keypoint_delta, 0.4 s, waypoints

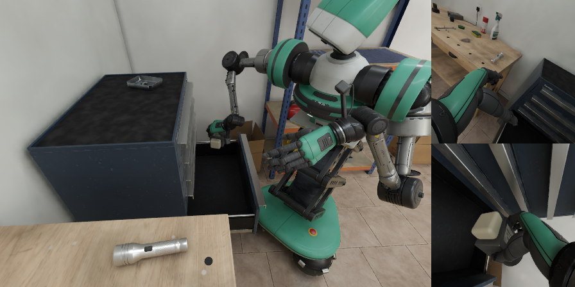R 0 684 976, 10 86 50, -96 -5 28, 73, tips 15 2 125, 21 93 127, 4 86 126, -13 89 122, -27 91 108. L 160 361 463, -69 53 49, 59 2 81, 96, tips 15 12 123, 21 -106 124, 4 -106 125, -13 -107 122, -28 -104 102. Camera 1373, -1 60 80, 100 2 0

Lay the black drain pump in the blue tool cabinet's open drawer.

R498651508486498507517496503t497531498i501494501m500486498r500495500 L500502499500499500500500500
